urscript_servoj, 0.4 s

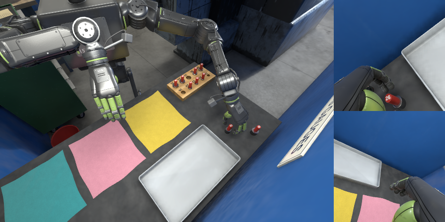R joints 107 12 -87 110 -109 96 -84, 424 45 273, 0 0 -100, 100 0 0, 96, tips 15 -12 123, 21 106 124, 4 106 125, -13 107 122, -28 104 102. L joints 56 67 -64 82 53 -52 44, 555 482 54, 1 -1 -100, -94 -35 0, 39, tips 14 -20 125, 24 -74 125, 6 -74 125, -10 -40 66, -21 -39 59. Torso joints 460. Base. Camera 790 97 705, -53 18 -83, 34 94 -1
servoj([1.8652, 0.2062, -1.5147, 1.9131, -1.9020, 1.6671, -1.4600]) # right
rq_move(0) # right
set_thumb([0.015, -0.012, 0.123]) # right
set_index([0.021, 0.106, 0.124]) # right
set_middle([0.004, 0.106, 0.125]) # right
set_ring([-0.013, 0.107, 0.122]) # right
set_little([-0.028, 0.104, 0.102]) # right
servoj([0.9722, 1.1660, -1.1216, 1.4288, 0.9313, -0.9097, 0.7640]) # left
rq_move(150) # left
set_thumb([0.014, -0.020, 0.125]) # left
set_index([0.024, -0.074, 0.125]) # left
set_middle([0.006, -0.074, 0.125]) # left
set_ring([-0.010, -0.040, 0.066]) # left
set_little([-0.021, -0.039, 0.059]) # left
set_torso([0.460])
set_base([0.000, 0.000, 0.0000])

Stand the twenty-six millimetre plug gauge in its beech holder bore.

servoj([0.9603, 1.1588, -1.1238, 1.4199, 0.9213, -0.8948, 0.7700]) # left
rq_move(149) # left
set_index([0.024, -0.074, 0.126]) # left
set_ring([-0.010, -0.040, 0.065]) # left
